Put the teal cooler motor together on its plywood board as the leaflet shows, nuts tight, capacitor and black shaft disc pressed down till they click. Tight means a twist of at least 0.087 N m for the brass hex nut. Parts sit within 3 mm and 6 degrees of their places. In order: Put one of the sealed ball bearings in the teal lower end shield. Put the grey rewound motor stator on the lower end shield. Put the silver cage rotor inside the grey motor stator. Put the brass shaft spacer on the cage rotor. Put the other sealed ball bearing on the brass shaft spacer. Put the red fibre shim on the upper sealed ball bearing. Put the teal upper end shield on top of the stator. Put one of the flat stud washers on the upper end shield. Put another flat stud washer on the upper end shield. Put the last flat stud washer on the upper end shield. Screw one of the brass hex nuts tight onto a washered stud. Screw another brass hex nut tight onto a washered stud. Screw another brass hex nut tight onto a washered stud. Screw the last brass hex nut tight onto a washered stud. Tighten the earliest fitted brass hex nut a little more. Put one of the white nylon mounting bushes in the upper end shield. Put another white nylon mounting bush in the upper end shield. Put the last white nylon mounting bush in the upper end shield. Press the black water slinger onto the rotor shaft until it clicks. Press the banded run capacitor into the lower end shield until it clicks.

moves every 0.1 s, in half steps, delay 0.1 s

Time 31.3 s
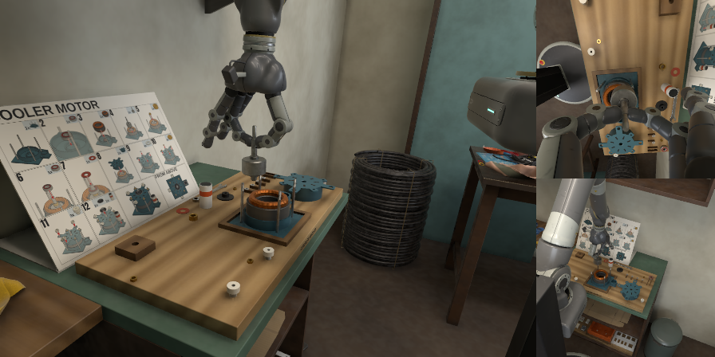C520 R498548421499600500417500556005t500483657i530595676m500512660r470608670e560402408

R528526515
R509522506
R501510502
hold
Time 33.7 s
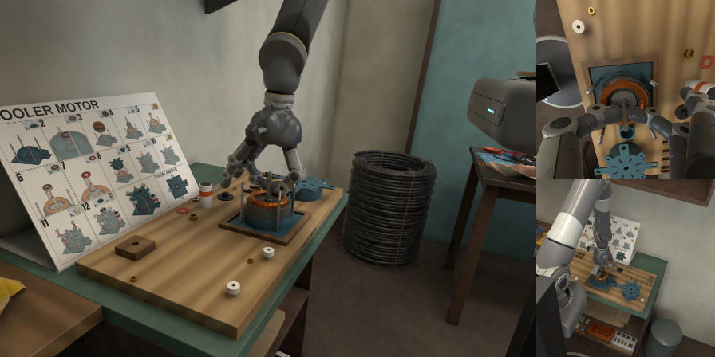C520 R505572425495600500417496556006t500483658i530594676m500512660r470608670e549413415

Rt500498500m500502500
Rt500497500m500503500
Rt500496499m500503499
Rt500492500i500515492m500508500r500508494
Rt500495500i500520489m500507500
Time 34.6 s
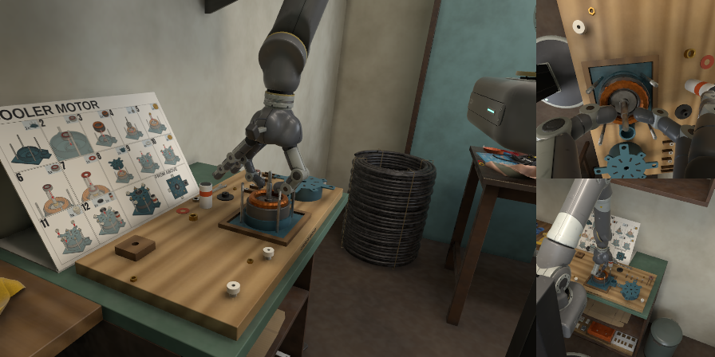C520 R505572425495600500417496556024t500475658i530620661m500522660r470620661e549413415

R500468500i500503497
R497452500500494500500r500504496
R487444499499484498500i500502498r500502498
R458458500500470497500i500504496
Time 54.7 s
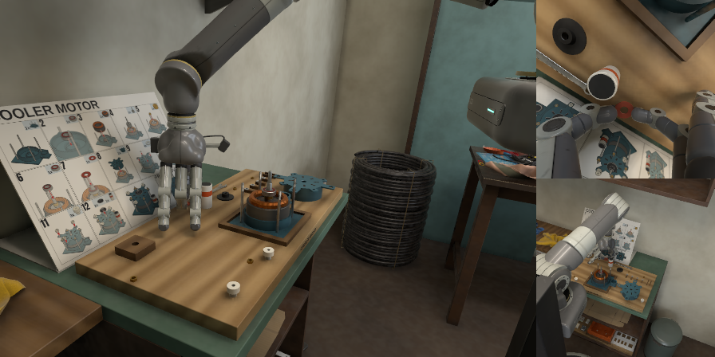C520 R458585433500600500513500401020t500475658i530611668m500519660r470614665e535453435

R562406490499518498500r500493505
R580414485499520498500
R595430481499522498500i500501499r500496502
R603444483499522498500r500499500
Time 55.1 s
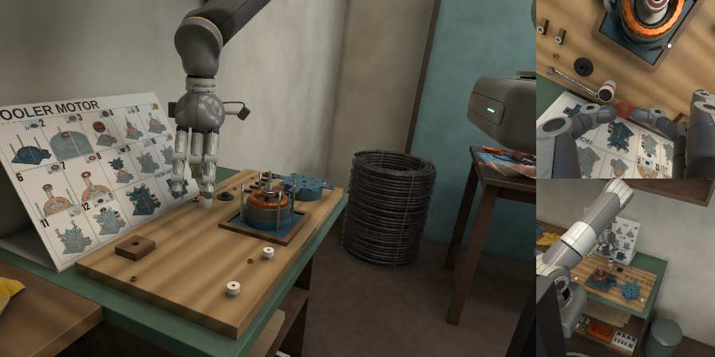C520 R470566431499600500500500400020t500475658i530610669m500519660r470606671e546433435

R609458481499520498500
R608470479499518498500r500497501
R598482482499514498500
R578494486498512497500
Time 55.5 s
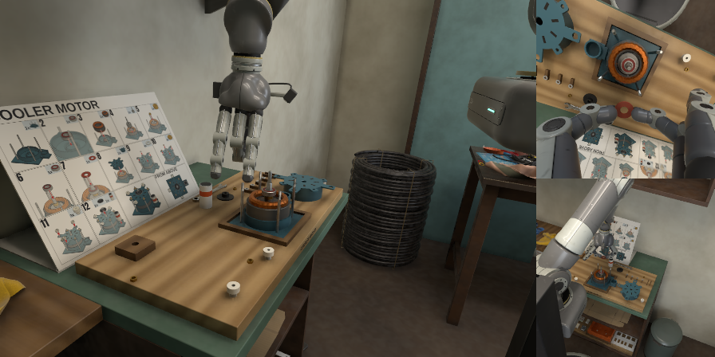C520 R493556427499600500485500401020t500475658i530607671m500519660r470604672e561414431

R552504490
R527512496
R509512499
hold
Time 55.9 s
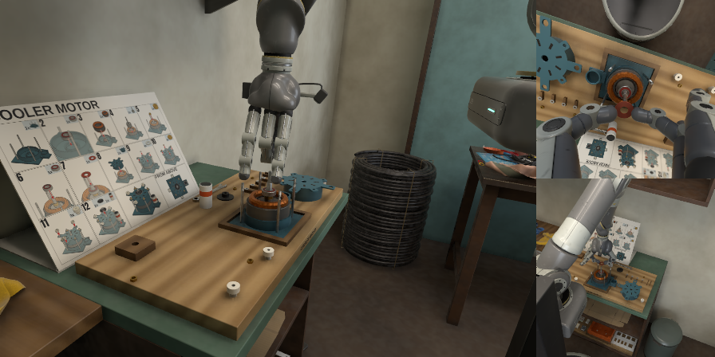C520 R506556424499600499480499402020t500475658i530606671m500519660r470601673e567409429

hold
hold
R499512498
R498526497
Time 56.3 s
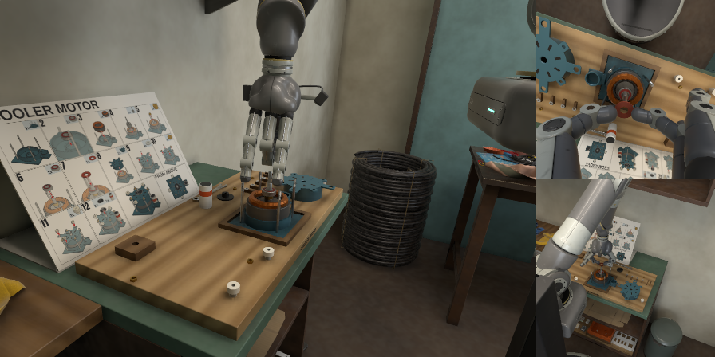C520 R506557424500600499480499402020t500475658i530606671m500519660r470601673e567410430

R499540498
R500548500
R502548499e474528511
R500540500501502502500e477524509
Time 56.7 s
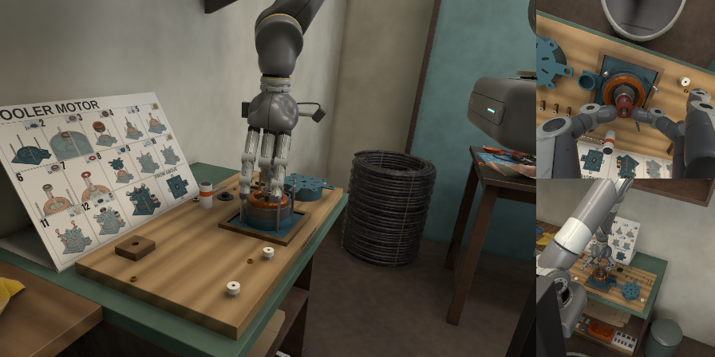C520 R506566424500600499480499402020t500475658i530606671m500519660r470601673e561414431

R500528500
R500516500
hold
hold
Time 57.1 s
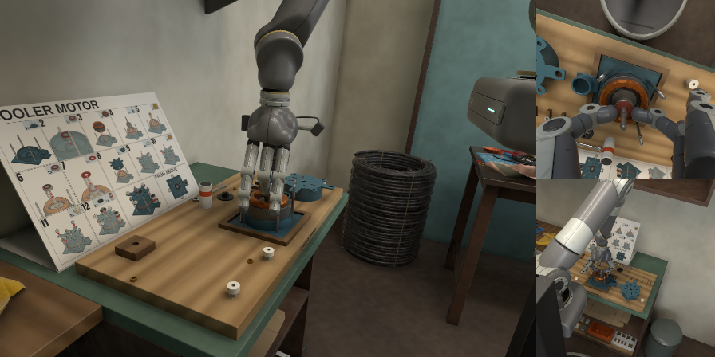C520 R506572424500600499479499402020t500475658i530606671m500519660r470601673e557418433

R500500500
hold
Ri500503498m500497499
Rt500501500i500501499m500499500
R500498500t500499500i500501500m500501500
R500496500t500497500m500502500
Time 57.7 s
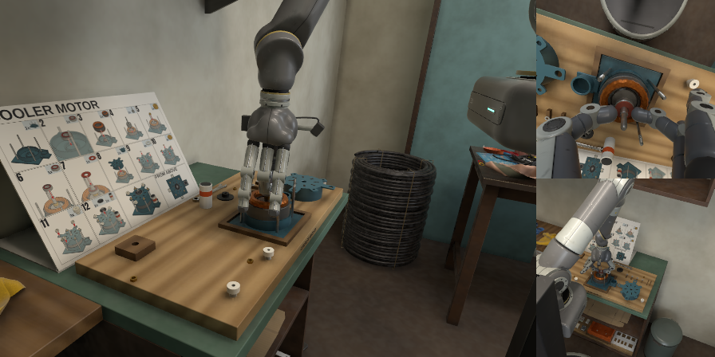C520 R505572424500600499479499402020t500476658i530606672m500519660r470601673e557419433

R500494500t500496500i500502499m500504500
R501488502t500490500i500509494m500511500r500510494
R502476503500498500500t500487505i500513491m500518507r500516490
R506456508t500483514i500513490m500520517r500518488
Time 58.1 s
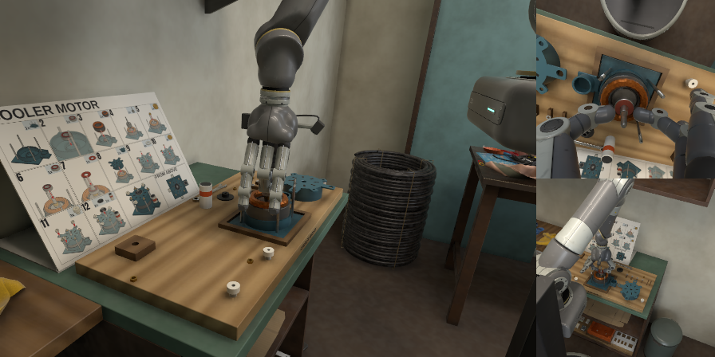C520 R506570424500600499479499402029t500471658i530608670m500523660r470603672e558418433

R510440517500496500500t500475517i500510492m500526516r500514490
R518442532t500473512i500508493m500527510r500509493
R527452545499496498500t500473506m500525503
R532468556499494498500
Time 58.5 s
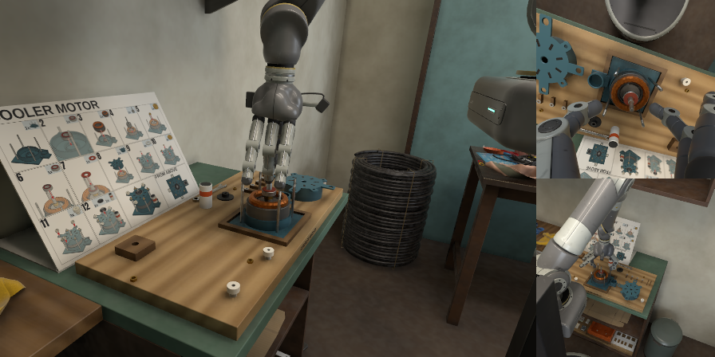C520 R508559428499600500482500402084t500446674i530622660m500553678r470622659e568411432

R535482563500494500500r500501499
R537496565502494499500i500501499r500501499
R534504562
R531510557500496500500
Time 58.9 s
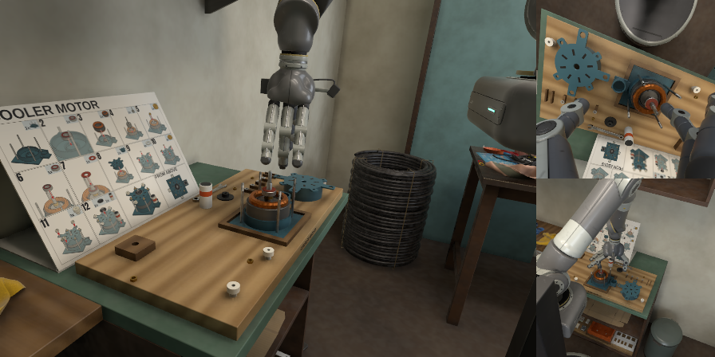C520 R515554441500600500486500401118t500428676i530624657m500569678r470624658e578408435

R530514555500494500500
R529518551
R527522547502496499500
R523524543502496499500
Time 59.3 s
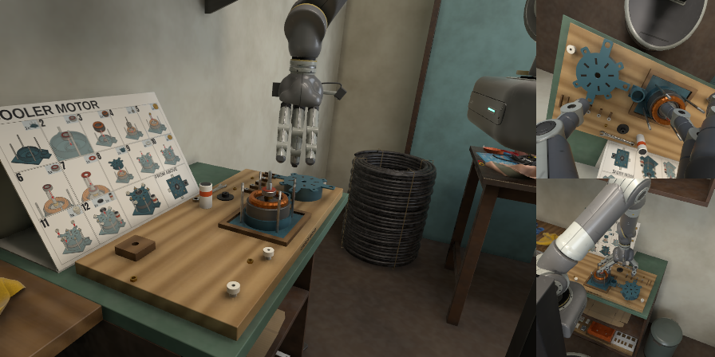C520 R522557453500600500490500401118t500428676i530625657m500569678r470624657e583411441

R523524540500496500500
R521526536
R519528533501498502500
R516528526502498499500
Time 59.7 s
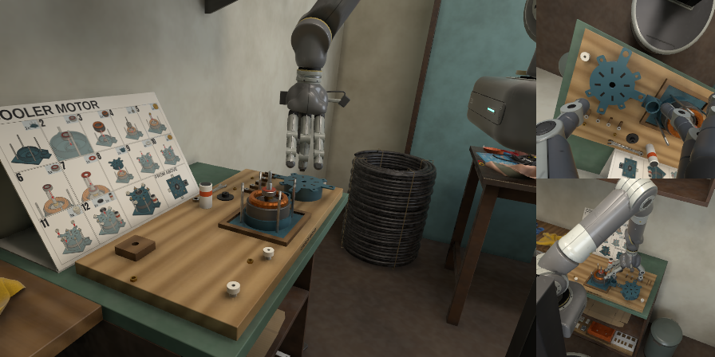C520 R527562462500600500493500400118t500428676i530625657m500569678r470624657e585415446

R513526522502498499500
R509524516
R507522513501498502500e503518515
R505520507
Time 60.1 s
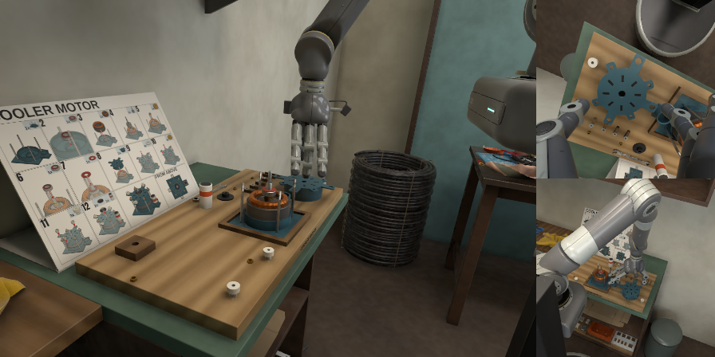C520 R530568467500600500494500400118t500428676i530625657m500569678r470624657e585419450

R503516505
R502512503
R500508500
R500506500
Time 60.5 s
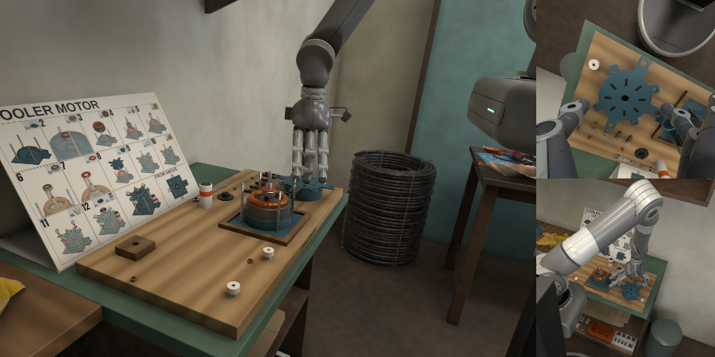C520 R531572469500600500495500400118t500428676i530625657m500569678r470624657e585422452

R500504500
hold
hold
R500512500499498498500
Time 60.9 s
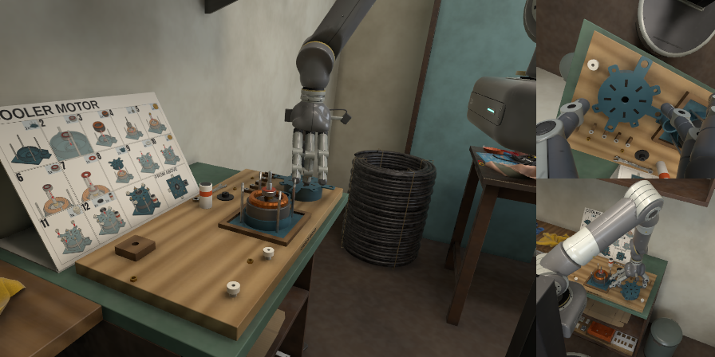C520 R531573469500600500495500400118t500428676i530625657m500569678r470624657e584422452

R498528501
R498538501500498500500
R500538500
R500528497
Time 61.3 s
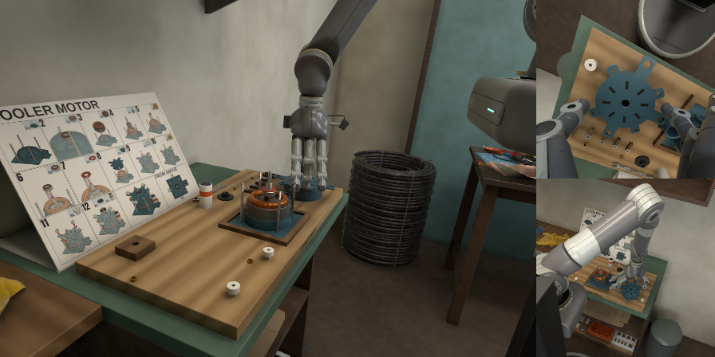C520 R531578469501600500496500400118t500428676i530625657m500569678r470624657e582426454

R500516500
R500506500
hold
R500500500
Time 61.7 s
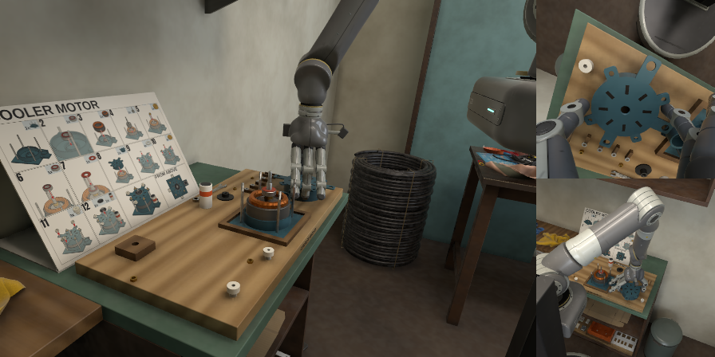C520 R531583469500600500496500400118t500428676i530625657m500569678r470624657e580429455

hold
Rt500506500m500496500
Rt500507500m500495500
R500498500m500495500
Rt500502500m500495500
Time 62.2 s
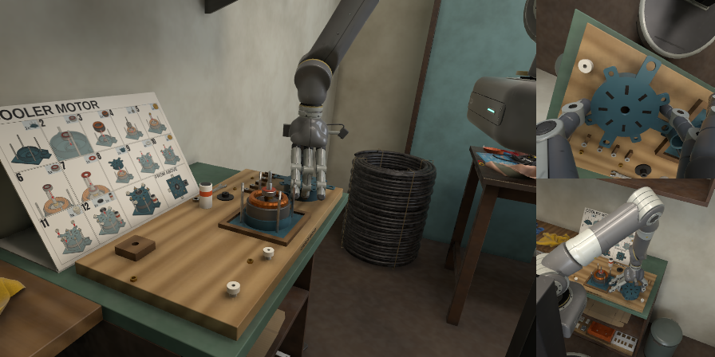C520 R531583469500600500496500400109t500433676i530625657m500566678r470624657e580429455

Rm500495500
Rt500501500m500495500
Rt500503500m500495500
Rt500504500m500499500
Rt500499500
Rt500504500i500498502m500492500r500498502
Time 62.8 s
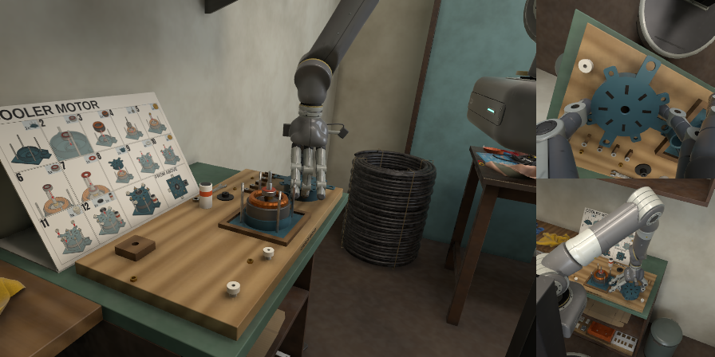C520 R531583469500600500496500400103t500435676i530625657m500561678r470624657e580429455

Rt500508500i500493506m500484500r500493506
Rt500513500m500479499
Ri500492506r500492506
R500492500t500513500i500492506m500479499r500492506
R500480500i500492506r500492506
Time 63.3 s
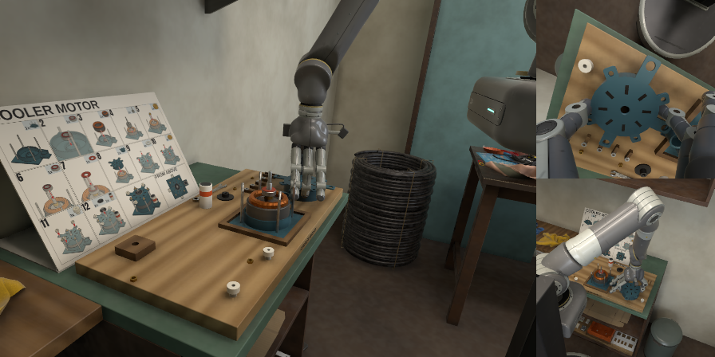C520 R530583469500600500496500400099t500436676i530618663m500559678r470617663e580429455

R500458500i500492505r500492505
R499436496i500492505r500492505
R492416481i500492505r500492505
R482408468i500492505r500492505
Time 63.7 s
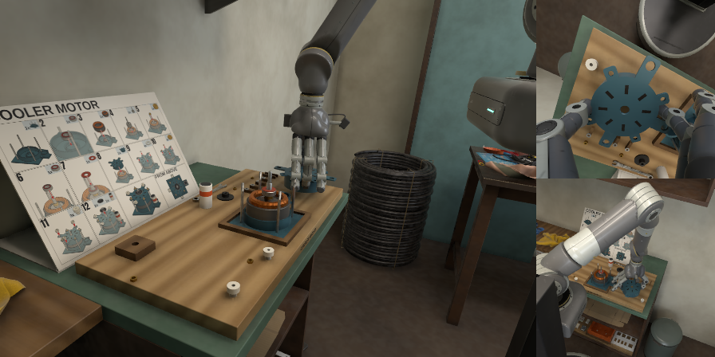C520 R530574468500600500496500400099t500436676i530608670m500559678r470607670e583423452

R471416449i500492504r500493504
R463430435
R458444427
R454456422i500496501r500498501
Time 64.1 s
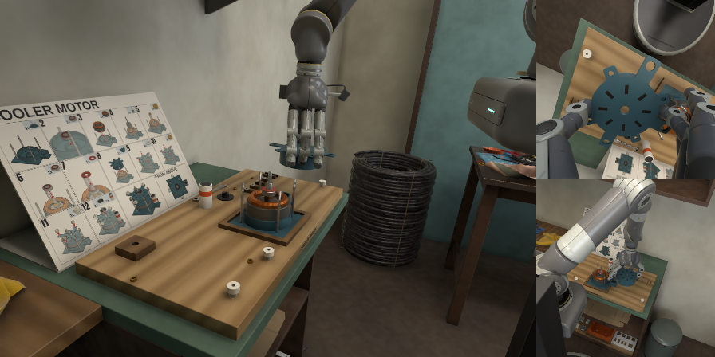C520 R525556458500600500496500400099t500436676i530598675m500559678r470599675e586411442

R453466418e476484470
R453474418
R456482418
R456488421
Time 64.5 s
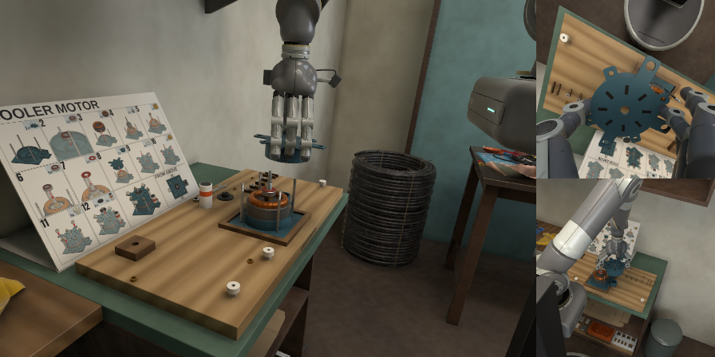C520 R515549441500600500496500400099t500436676i530594676m500559678r470598675e580406434

R461496432
R471500449
R485508472
R495510489
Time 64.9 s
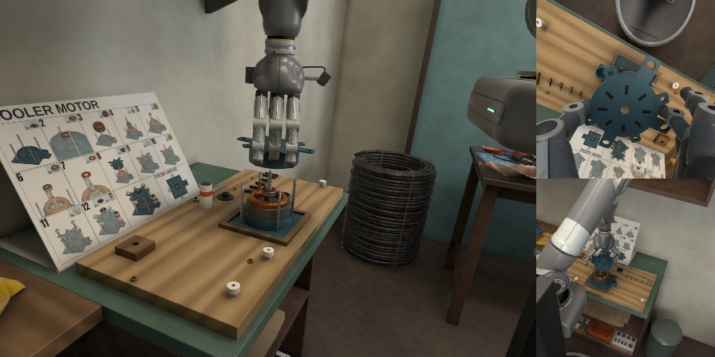C520 R506548426501600500496500400099t500436676i530594676m500559678r470598675e573406429

R500508497
hold
hold
R500496500
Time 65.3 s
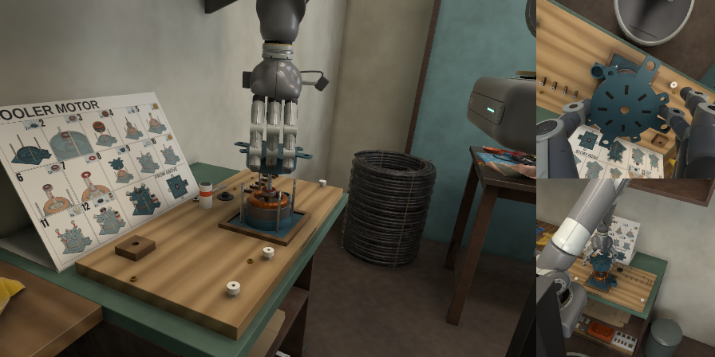C520 R506550424500600500496500400099t500436676i530594676m500559678r470598675e571407429

hold
hold
R500510500
R500524500
R500536500
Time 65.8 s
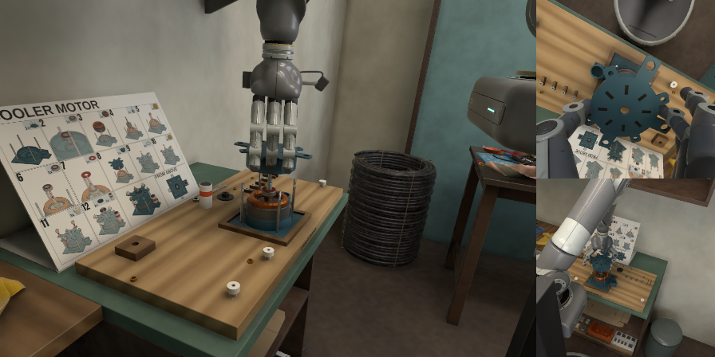C520 R506551424500600500496500400099t500436676i530594676m500559678r470598675e571407430

R500542500
R500544500
R500542500
R501534502
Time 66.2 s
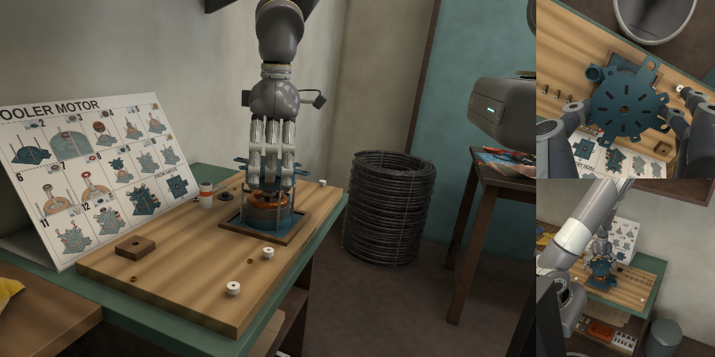C520 R506560424500600500496500400099t500436676i530594676m500559678r470598675e565412432

R500526500
R502518499
R502514499
R500512500
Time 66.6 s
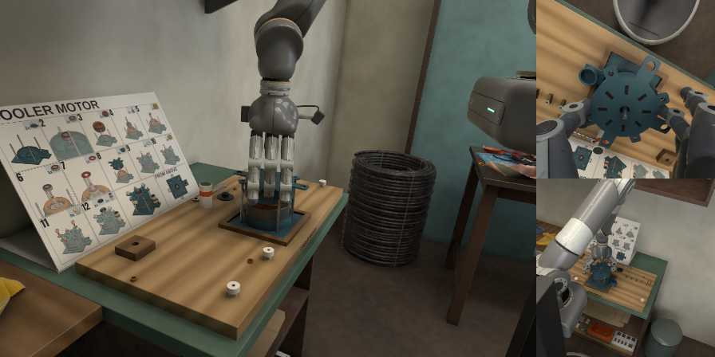C520 R506567424500600500496500400099t500436676i530594676m500559678r470598675e561416433

R500512500
R500512500
R500510500
R500504500
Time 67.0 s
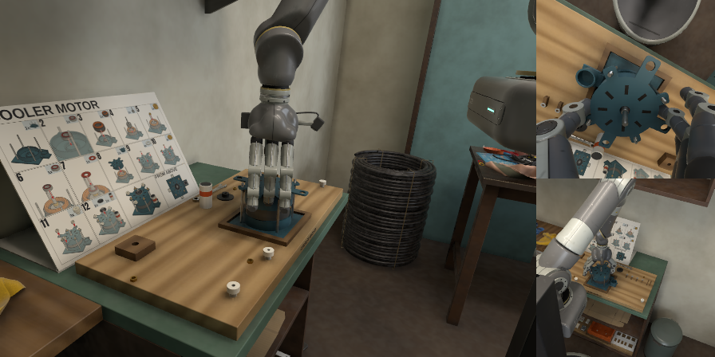C520 R506570424500600500496500400099t500436676i530594676m500559678r470598675e559418434

hold
hold
R500500500t500507501m500490500
Rt500500499m500499500
Rt500499500m500502500
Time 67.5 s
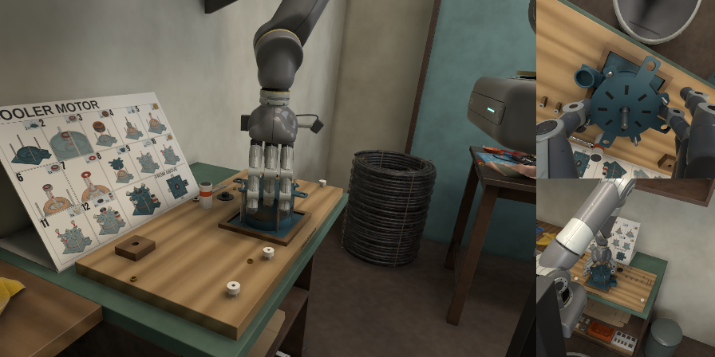C520 R506571424500600500496500400099t500436676i530594676m500559678r470598675e558419434

Rt500497500m500503500
Rt500496501m500503500
Ri500502499m500504500r500502499
Rt500496500i500511495m500508500r500510494
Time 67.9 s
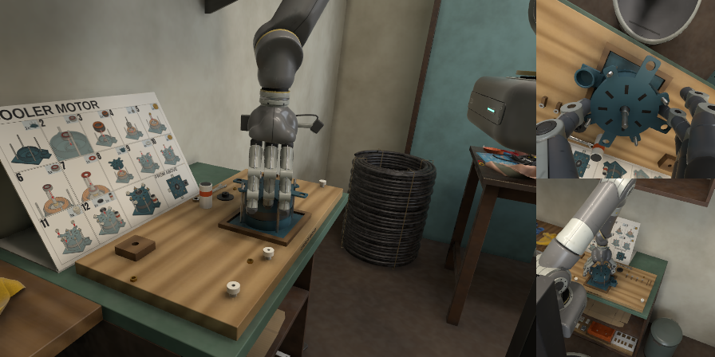C520 R506571424500600500496500400106t500433676i530594676m500562678r470598675e558419434

Rt500496500i500520489m500508500r500516490
R500492500t500497500r500516490
R500478500i500515490m500502500r500516489
R503466500i500511492r500512491
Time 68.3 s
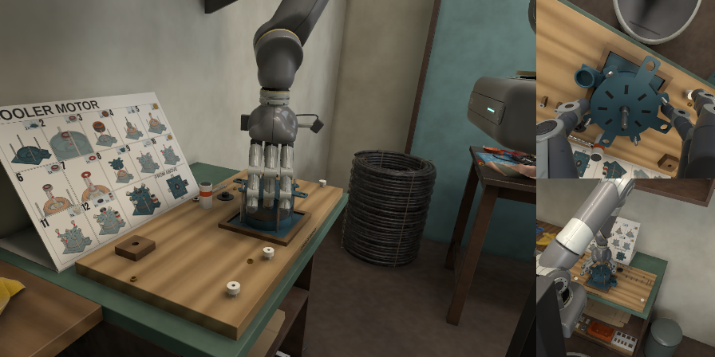C520 R506570424500600500496500400118t500429676i530611667m500570678r470612667e559418434

R503462500i500510493r500508493
R500472500
Ri500504497r500502498
R499498498r500505496
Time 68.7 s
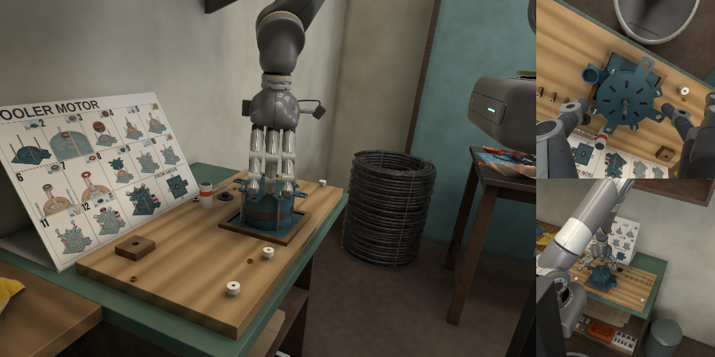C520 R506563424500600500496500400119t500428676i530623658m500570678r470621660e563414432

hold
Rt500499500r500503497
R501494502t500508500m500492500
R500484503500504500500t500512500m500488500
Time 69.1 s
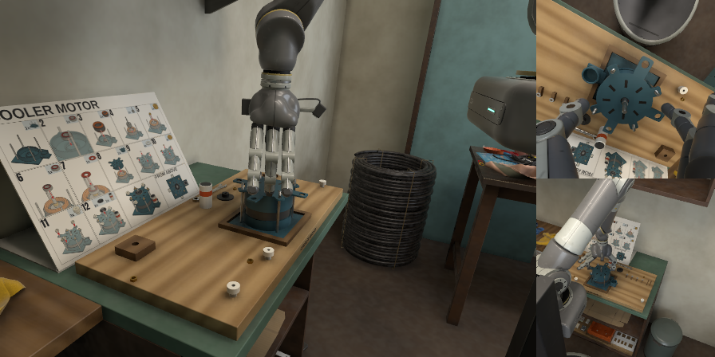C520 R506563424500600500496500400119t500428676i530624658m500570678r470625657e563414432

R500476517500516500500m500488500
R501478539500530500500t500507500m500488500
R499486560499544498500t500504500m500488500e520502518
R497496576499558498500t500505500m500488498
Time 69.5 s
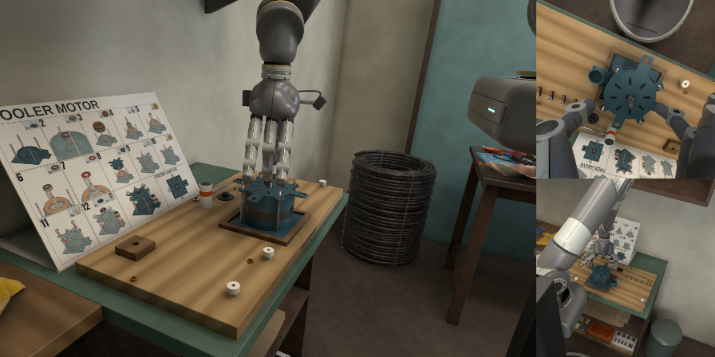C520 R506559428500600500484500401095t500438676i530624658m500557678r470625657e566412432

R498504580500568500500t500507500m500488492
R499510574500568500500t500509500m500488487
R499512567500566500500t500509500m500488485
R498512563502564499500t500510495m500489489
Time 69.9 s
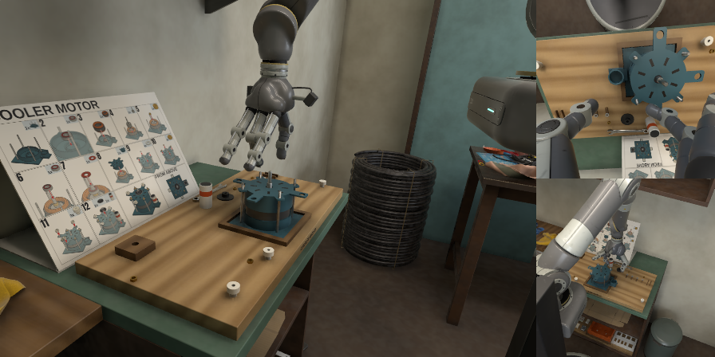C520 R505559445501600499440500420073t500444676i530624658m500540671r470625657e568414436

R497512558503560500500t500511489m500490495
R498512553503558500500t500512485m500491499
R499514550500556500500t500512486m500488500
R498514548500552500500t500510491m500489500
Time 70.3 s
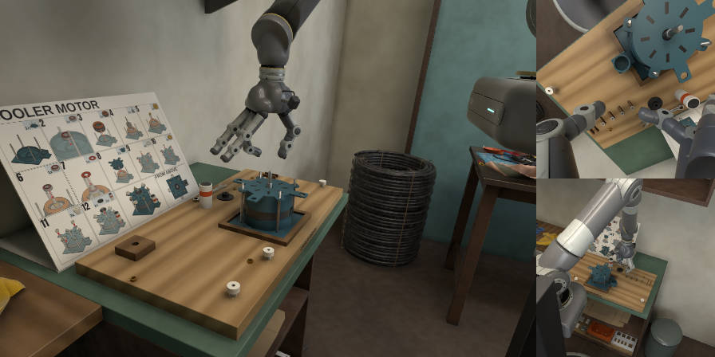C520 R505562458501600500410500457046t500458667i530624658m500527660r470625657e565418438

R499514547501550502500t500507496m500494500
R500516544503548500500t500505499m500496500
R500516544502548499500t500505500
R499516543500546500500t500505501
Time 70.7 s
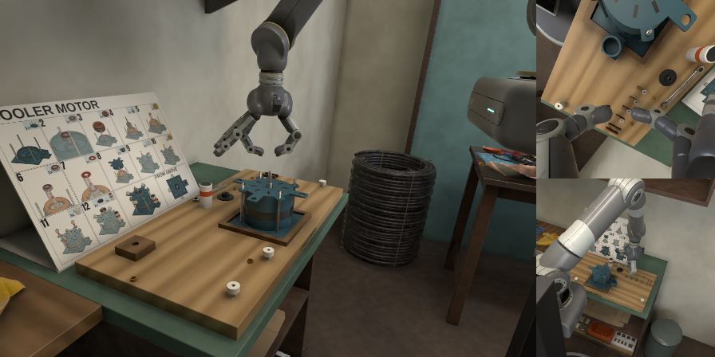C520 R505565468501600500400501495026t500469657i530624658m500518660r470625657e563422441

R500518542501544502500t500507500e494522516
R500518542501542502500t500506500
R499518540500542500500t500506500
R497520541500540500500t500505500
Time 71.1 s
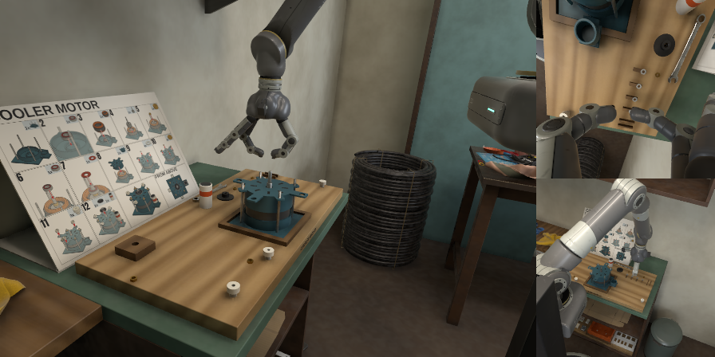C520 R505569478500600499405501530018t500475658i530624658m500517660r470625657e561427444

R498524538503536500500t500500499m500499499
R501524536503532500500t500502499i500499501m500496498r500497503
R499522530500528500500t500502500i500501499m500501500r500500501
R500520524500524500500m500501500
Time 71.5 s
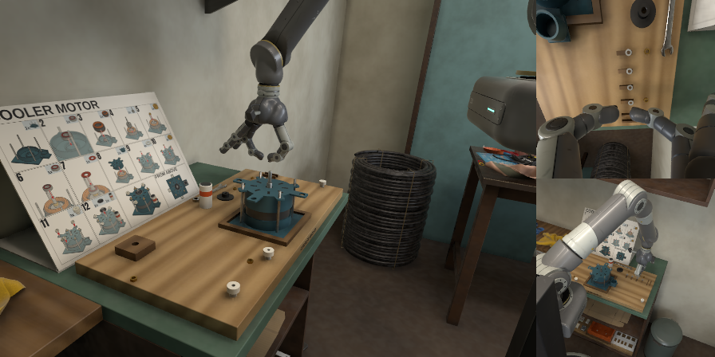C520 R504574486501600500417501556014t500478657i530624658m500515660r470625657e558433446

R500520517501518502500m500502501
R499518513501514502500r500501499
R500516510500512500500
R499512506500508500500
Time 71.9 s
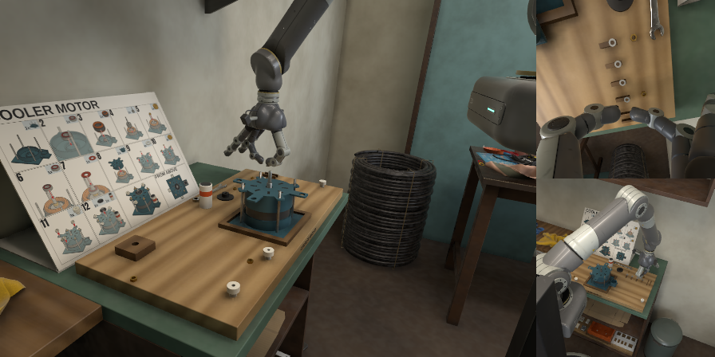C520 R504579491500600499427501568012t500481658i530623658m500516660r470623658e556438448

R500510500500504500500
R500506500503502500500r500502498
R500504500503502500500
R500500500500502500500
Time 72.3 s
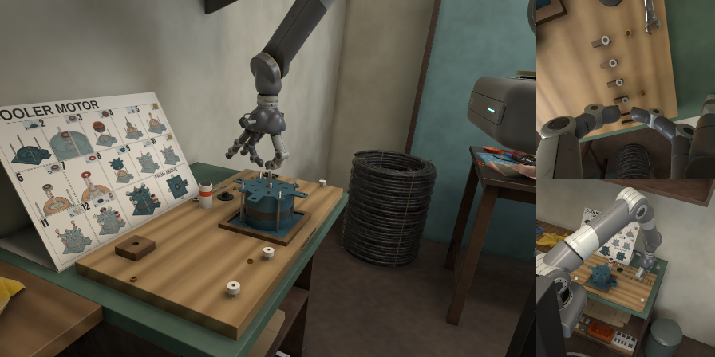C520 R504581491500600500430501571012t500481658i530623658m500516660r470623658e555439448

hold
hold
hold
R499512498
